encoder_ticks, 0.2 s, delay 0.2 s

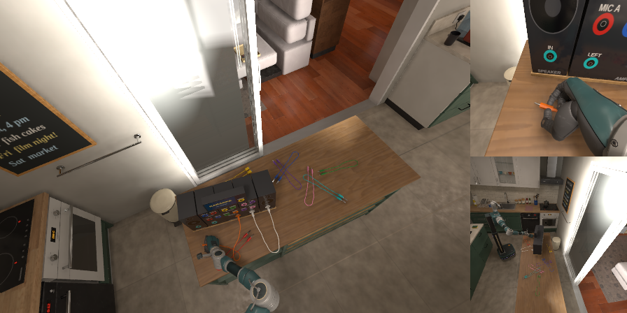R joints 34 84 -65 91 -149 20 -67, 530 -496 848, 43 35 -83, 64 -77 0, 1, tips 18 35 106, 19 56 108, 6 45 63, -10 42 57, -22 41 51. Torso joints 708. Base. Camera 88 -542 2213, 41 -35 -84, -79 -59 -14
2433,3008,1308,3084,354,2278,1285,1,18,35,106,19,56,108,6,45,63,-10,42,57,-22,41,51,708,0,0,2048

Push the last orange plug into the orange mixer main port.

2435,3052,1325,3135,347,2341,1352,0,18,40,104,20,50,105,6,45,63,-10,43,55,-21,42,51,708,0,0,2048
